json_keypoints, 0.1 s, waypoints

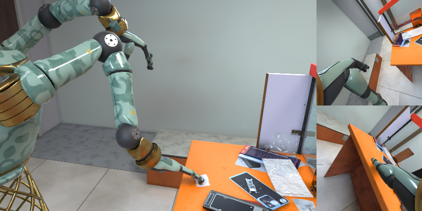R 373 -277 650, 1 -1 -100, 94 -33 2, 25, tips 47 87 63, 22 121 81, 4 129 85. L 423 -54 927, 0 0 -100, -100 0 0, 81, tips 13 10 103, 18 -89 104, 3 -89 105. Camera 36 -700 1070, 55 77 -33, 81 -59 -1
{"right": {"points": [371.0, -276.4, 769.5, 351.4, -269.8, 649.1, 394.1, -284.9, 649.9], "thumb": [46.7, 87.3, 62.6], "index": [22.4, 121.4, 80.6], "middle": [4.0, 129.0, 85.3]}, "left": {"points": [423.1, -54.3, 1046.7, 372.6, -54.3, 926.8, 473.2, -54.4, 926.7], "thumb": [12.7, 10.3, 103.3], "index": [17.8, -89.0, 104.3], "middle": [3.5, -89.5, 105.3]}}

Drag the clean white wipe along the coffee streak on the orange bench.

{"right": {"points": [364.7, -282.6, 767.1, 344.6, -275.4, 647.2, 384.0, -289.8, 647.1], "thumb": [46.8, 87.7, 62.7], "index": [22.3, 121.9, 80.0], "middle": [0.1, 121.4, 92.8]}, "left": {"points": [423.1, -55.5, 1046.4, 372.7, -55.5, 926.5, 473.3, -55.5, 926.4]}}
